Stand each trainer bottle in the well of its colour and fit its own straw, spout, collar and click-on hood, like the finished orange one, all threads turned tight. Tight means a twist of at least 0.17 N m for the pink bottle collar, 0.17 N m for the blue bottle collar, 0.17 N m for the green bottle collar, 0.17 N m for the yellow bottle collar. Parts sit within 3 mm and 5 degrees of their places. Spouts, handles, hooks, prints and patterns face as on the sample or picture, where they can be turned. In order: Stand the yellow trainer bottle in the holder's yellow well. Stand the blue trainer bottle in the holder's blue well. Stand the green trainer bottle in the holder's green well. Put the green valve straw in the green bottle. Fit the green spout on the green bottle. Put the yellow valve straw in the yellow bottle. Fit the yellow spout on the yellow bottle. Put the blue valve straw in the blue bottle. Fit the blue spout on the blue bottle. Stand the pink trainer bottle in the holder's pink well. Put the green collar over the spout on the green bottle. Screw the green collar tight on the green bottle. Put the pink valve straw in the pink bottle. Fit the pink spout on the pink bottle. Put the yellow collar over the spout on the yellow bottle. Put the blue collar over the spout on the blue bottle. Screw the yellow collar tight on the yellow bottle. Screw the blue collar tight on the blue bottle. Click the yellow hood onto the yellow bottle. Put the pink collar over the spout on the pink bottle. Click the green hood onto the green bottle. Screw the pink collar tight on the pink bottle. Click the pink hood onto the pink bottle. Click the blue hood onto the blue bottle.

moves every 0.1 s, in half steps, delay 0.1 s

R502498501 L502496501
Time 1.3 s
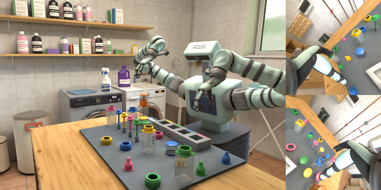C511 R504529534500600500419500441080t513490603i518589604m503590605e497512613 L559549444500600500581500559080t513510603i518411604m503410605e642533430

R503492503 L503492503
R505482504e506484505 L505482504e502482504
R506470505499500502500e511468509 L505468504499500502500e506464508
R505456507e513456509 L505456504e508454509
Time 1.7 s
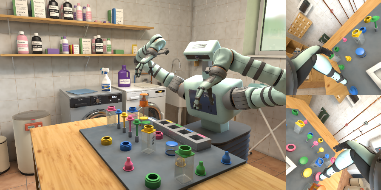C511 R505526534500600500419500441080t513490603i518589604m503590605e499508614 L560545443500600500581500559080t513510603i518411604m503410605e644529431

R503450505e515452507 L505450507e503452508
R503448503e514452505 L502448504e499452507
R500456500e513456503 L500454500e499456507
R498464499e509462505 L500462500e502462507
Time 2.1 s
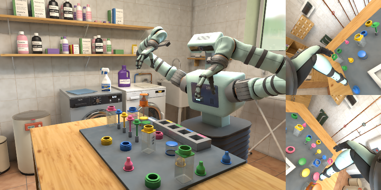C511 R505515535500600500419500441080t513490603i518589604m503590605e502497616 L560534444500600500581500559080t513510603i518411604m503410605e645518433

R502466501e507462504 L499466502e503464505
R503458503e509458505 L502458501499500502500e502458507
R502456504e512454505 L503456503e502456507
R500458503e510456504 L502458504e500458506
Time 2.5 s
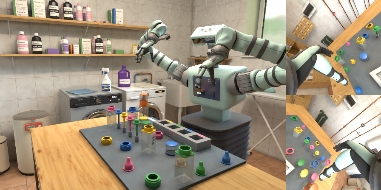C511 R505506535500600500419500441080t513490603i518589604m503590605e505487617 L560526444499600500581501559080t513510603i518411604m503410605e646508435

R500458500e509458502 L500458503e500458506
R500462500e509460502 L500462500e500460506
R499464502e507462504 L500464500e500462506
R499464502e507460504 L500464500e500462506
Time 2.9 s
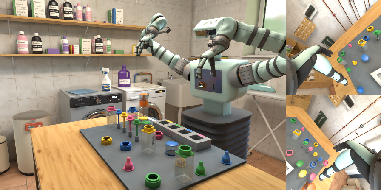C511 R505498535500600500419500441080t513490603i518589604m503590605e507477618 L560517444499600500581501559080t513510603i518411604m503410605e646499436

R502460501e509458502 L499458502500500500500e500458506
R502460501e507460501 L500458503e498458506
R499462502e506462500 L502462501500500500500e499462504
R499464502e504460501 L500466500e502462504
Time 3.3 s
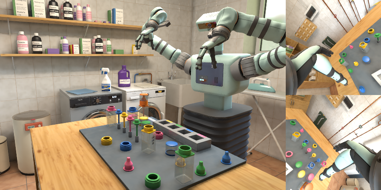C511 R505490534500600500419500441080t513490603i518589604m503590605e509468619 L560509444500600500581500559080t513510603i518411604m503410605e647490438

R500470500e504460501 L500472500e502460504
R500482500e503472500 L502480501e500472503
R500492500500500500500e501490498 L500492503500500500500e497490500
R500498503
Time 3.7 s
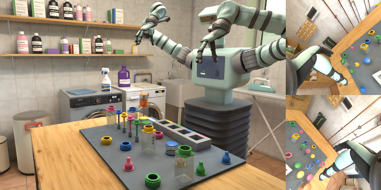C511 R505486534500600500419500441080t513490603i518589604m503590605e510462619 L560505444500600500581500559080t513510603i518411604m503410605e648484438

hold
hold
R503494503
hold
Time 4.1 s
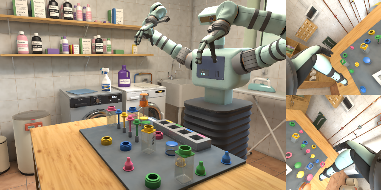C511 R504486534500600500419500441080t513490603i518589604m503590605e510462619 L559506443500600500581500559080t513510603i518411604m503410605e647484438

R504496501500500497500 L503494503
R510502498497500492500
R515510492493500486500e496506502
R523514486490500478500e496506502
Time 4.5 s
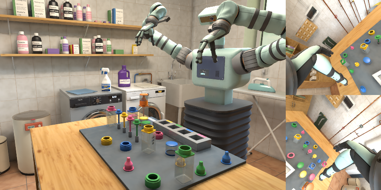C511 R506487533506600498419504441080t513490603i518589604m503590605e509463619 L560505443500600500581500559080t513510603i518411604m503410605e647484438

R534514482486500467500e494510500
R544516477483502459500e492514501
R552514474481506449500e489518501
R559508472477510438500e489520501
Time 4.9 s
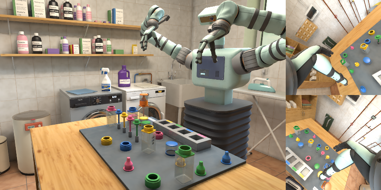C511 R516491527536592486422521441080t513490603i518589604m503590605e508466619 L559505443500600500581500559080t513510603i518411604m503410605e647484438

R565500469475514428500e489522504
R566488467477520416500e487526502
R562472466479526405500e486528504
R552456465483534395500e486530504
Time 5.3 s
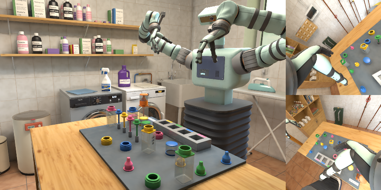C511 R532488518578551464438557446080t513490603i518589604m503590605e505471620 L559505443500600500581500559080t513510603i518411604m503410605e647484438

R533442465487540385500e486534507
R506434466492544376500e488534508
R475430465498548365500e488534508
R441438467505550361500e488536508
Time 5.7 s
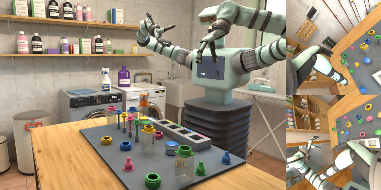C511 R533472509570471435494589454080t513490603i518589604m503590605e502477621 L559505443500600500581500559080t513510603i518411604m503410605e648484438

R410458472510552355500e489538509
R387488478516552352500e491538511
R372520489518552351500
R368554499521554351500
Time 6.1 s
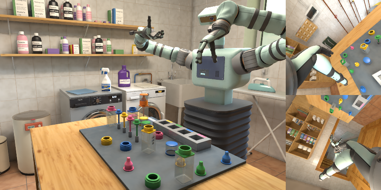C511 R506468503484447417565557451080t513490603i518589604m503590605e501485624 L559505443500600500581500559080t513510603i518411604m503410605e647484438

R376586511523554355500
R394614524525554359500
R419632535525552365500e496532510
R442638545527552375500e496534510
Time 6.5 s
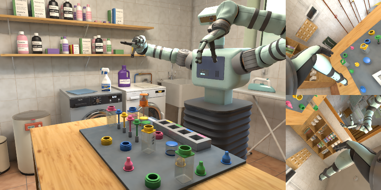C511 R480495507427516433566490426080t513490603i518589604m503590605e500492627 L559505444500600500581500559080t513510603i518411604m503410605e648484438

R467636553528552386500e499524510
R490626557529550397500e502522510
R505612558528544410500e499518507
R519594557527540420500e501514508
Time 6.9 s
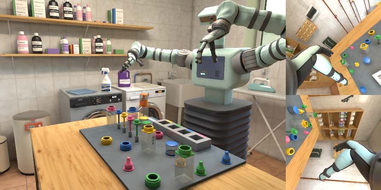C511 R477526521449580469516473405080t513490603i518589604m503590605e500497629 L559505444500600500581500559080t513510603i518411604m503410605e648483438

R529578552526536430500e499514502
R531560546524530442500e498512499
R530546539520524453500e500510503
R526532531516518463500e500506503
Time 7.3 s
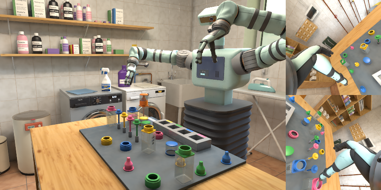C511 R484541532487599493484491402080t513490603i518589604m503590605e500500631 L559505443500600500581500559080t513510603i518411604m503410605e647484438

R521522524512512474500e500504500
R515512516508508485500e500504500
R508500507504504495500e498504496
Re498502496
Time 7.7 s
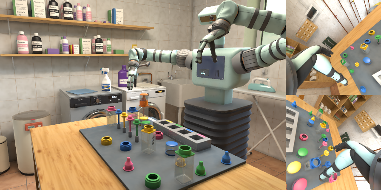C511 R487545535500600500476500403080t513490603i518589604m503590605e500500631 L559505444500600500581500559080t513510603i518411604m503410605e648483438

hold
hold
R502498501
hold
hold
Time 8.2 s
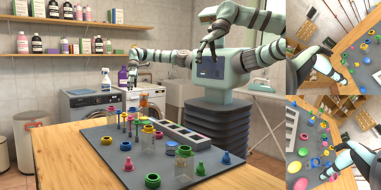C511 R487545535500600500476500403080t513490603i518589604m503590605e500500631 L559505444500600500581500559080t513510603i518411604m503410605e648484438

R503494503
hold
hold
hold
B503505497
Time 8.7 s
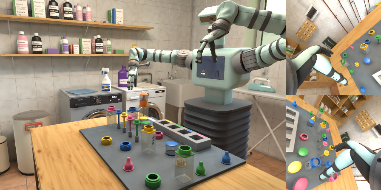C511 R487545535500600500476500403080t513490603i518589604m503590605e500500631 L559505444500600500581500559080t513510603i518411604m503410605e648484438

B511516489
B520528481
B526537475
B528540473
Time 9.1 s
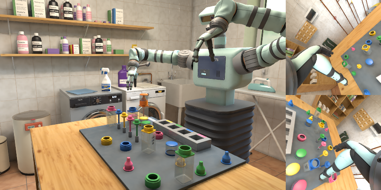C511 R486545530500600499471499404080t513490603i518589604m503590605e504500623 L553504435500600499584500555080t513510603i518411604m503410605e641484423

B525536476
B518527482
B509513491
hold
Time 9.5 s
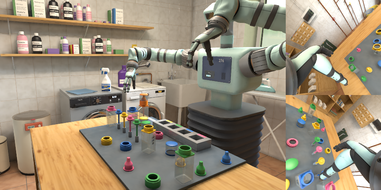C511 R485545518500600501466501406080t513490603i518589604m503590605e508500616 L546507419500600501587499550080t513510603i518411604m503410605e633483408

hold
R501498508498500499500
hold
hold
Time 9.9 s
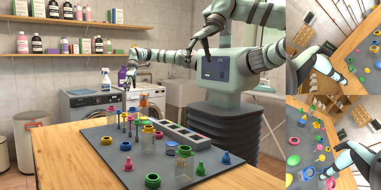C511 R485545523500600499466499406080t513490603i518589604m503590605e508500616 L547504425500600499587500550080t513510603i518411604m503410605e633484408

hold
hold
hold
hold
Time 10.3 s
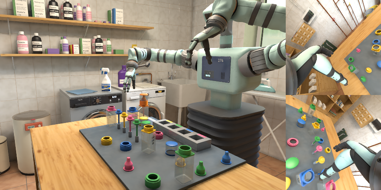C511 R485545521500600500466500406080t513490603i518589604m503590605e508500616 L547505422500600500587500550080t513510603i518411604m503410605e634483408

hold
E498512
E492537
E486566
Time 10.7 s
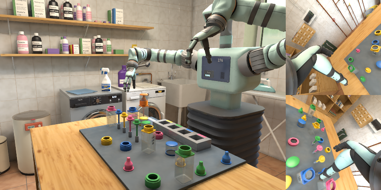C511 R485545522500600500466500406080t513490603i518589604m503590605e508500616 L546505423500600500587500550080t513510603i518411604m503410605e633484408

E483582
E484578
E489553
hold
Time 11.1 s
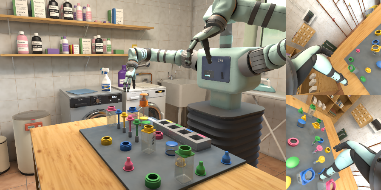C511 R485545522500600500466500406080t513490603i518589604m503590605e508500616 L547505423500600500587500550080t513510603i518411604m503410605e634484408

hold
hold
hold
hold
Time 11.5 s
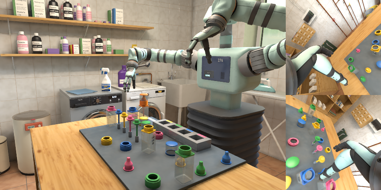C511 R485545522500600500466500406080t513490603i518589604m503590605e508500616 L546505422500600500587500550080t513510603i518411604m503410605e633484408

hold
R502502504500496500500t500502501i500498501m500498500 L497496505500504500500t500498501i500502501m500502500
R503510506500490500500t500507501i500493501m500492500 L491498511500510500500t500493501i500507501m500508500
R505522512500480500500t500511501i500489501m500488500 L482504520500520500500t500489501i500511501m500512500
R506534517500472500500t500512500i500488500m500488500 L472512525500528500500t500487500i500512500m500512500
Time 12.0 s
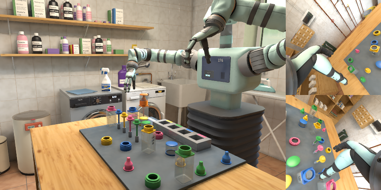C511 R485547522500600500472500404078t513494604i518584605m503585605e508502617 L545505424500600500589500545078t513506604i518416605m503415605e631485408

R504540521500466500500t500505500i500498500m500499500 L467522529500532500500t500494501i500502500m500501500
R506542522500464500500t500515500i500491500m500495500 L465532533499534502500t501477499i500514500m500508500
R509542521500464500500t500503500i500498500m500498500 L465542533499536502500t500497500i500504500m500504500
R509542521500464500500t500502500i500497500m500495500 L465548533502536501500t500486499i500509500m500506500
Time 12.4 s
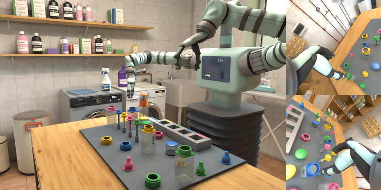C511 R486557527500600500497500400056t513507605i518574606m503577605e509508619 L537512431500600499598500521050t513489605i518428606m503424605e624491407

R507540520500466500500t500507500i500496500m500497500 L465552533502536501500t499507500i500497500m500501500
R506536517500470500500t500499500i500499500 L466556531500536500500
R506524513500478500500 L466560531500536500500t500508500
R505514507500486500500m500499500 L465564533500536500500
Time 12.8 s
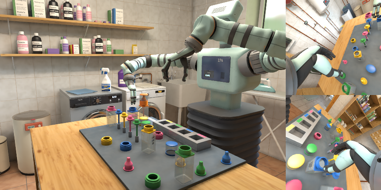C511 R487566531501600499522499402050t513510605i518571606m504573605e510513619 L528525438501600500600499493051t512492605i518428606m504427605e616501407

R502506504 L465566533499536502500
R503498502501498503500 L467568534501536503500
R503496502 L468570532502534501500
R502496501500500500500 L466570531500534500500
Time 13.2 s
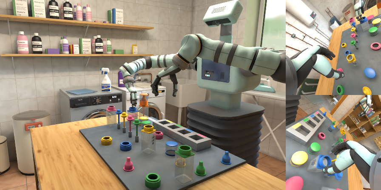C511 R487567531500600500526500404053t513506605i518572606m504573605e510514619 L520540445500600500594500465054t513494605i518427606m504427605e607514411

L465572533499536502500
L465574533499536502500
L467572529500534500500
L471564527500530500500
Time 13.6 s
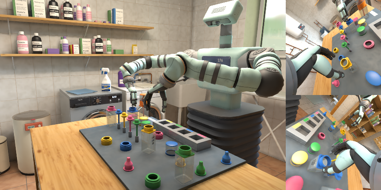C511 R487567532500600500526500404053t513506605i518572606m504573605e510514619 L511557452500600500581500441054t513494605i518427606m504427605e597525418

L482546519499522502500
L490526513499512502500
L497510505499506502500
hold
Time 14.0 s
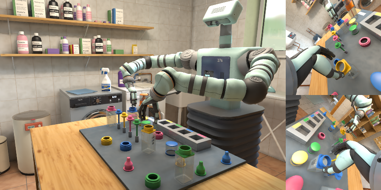C511 R487567532500600500526500404053t513506605i518572606m504573605e510514619 L507567456500600500571500430054t513494605i518427606m504427605e593530422

hold
R503498499
hold
R503498499
R504498498 L505494499
hold
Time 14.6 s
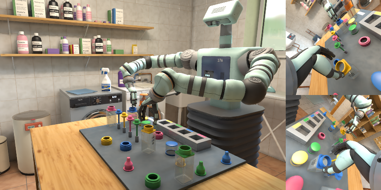C511 R487567531500600500526500404053t513506605i518572606m504573605e509514619 L507567456500600500571500429054t513494605i518427606m504427605e593530422

hold
L503496499
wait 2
Le498472492
Le497446485
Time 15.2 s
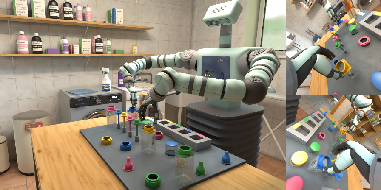C511 R487567531500600500526500404053t513506605i518572606m504573605e509514619 L507567456500600500571500429054t513494605i518427606m504427605e593527421

Le496442486
Le493446492
Le493454496
hold
